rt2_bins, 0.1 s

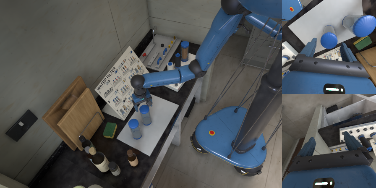R 355 -82 992, 27 13 -95, -43 90 0, 94. L 180 657 951, 0 0 -100, 9 100 0, 78. Base. Camera -513 856 1988, 59 -17 -79, -44 -89 -13

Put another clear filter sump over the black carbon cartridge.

0 128 128 128 128 128 128 0 128 128 122 128 128 128 43 128 128 128
